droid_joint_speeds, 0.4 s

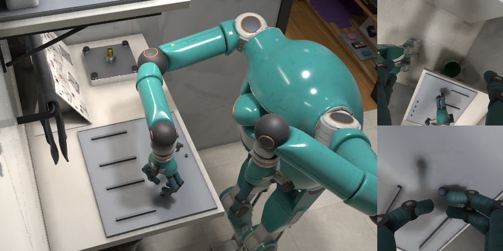R joints 91 27 -69 88 -98 93 135, 449 28 50, 0 -1 -100, -55 83 0, 16, tips 0 -17 130, 12 16 131, -12 15 131. L joints 112 96 -64 115 -58 110 66, 339 320 319, -1 0 -100, 96 26 -1, 126, tips 0 75 145, 12 -74 147, -12 -74 147. Torso joints 468. Base. Camera 849 885 1350, -33 -59 -74, -90 42 6

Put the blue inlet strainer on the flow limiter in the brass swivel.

[-0.01, -0.05, -0.02, -0.05, -0.02, -0.02, 0.00, 0.87, 0.000, 0.000, 0.000, 0.000, 0.000, 0.000, 0.000, 0.000, 0.000, 0.00, 0.00, 0.00, 0.00, 0.00, 0.00, -0.01, 0.00, 0.000, 0.000, 0.000, 0.000, 0.000, 0.000, 0.000, 0.000, 0.000, 0.000, 0.000, 0.000, 0.000]
